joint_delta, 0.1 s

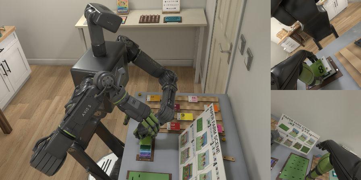R joints 120 86 -70 137 100 -99 52, 302 -308 420, 0 0 -100, 100 0 0, 96, tips 15 -12 123, 21 106 124, 4 106 125, -13 107 122, -28 104 102. L joints 53 5 -83 92 91 -92 -84, 237 -68 63, -2 1 -100, 99 17 -2, 55, tips 15 -11 125, 24 -81 125, 6 -81 125, -10 -41 60, -22 -41 54. Torso joints 474. Base. Camera 506 -874 1069, -27 73 -63, 95 30 -7

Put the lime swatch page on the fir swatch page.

L499502499501499501498485t500495500i499504500m500502500r500501500l500500500 B500500500
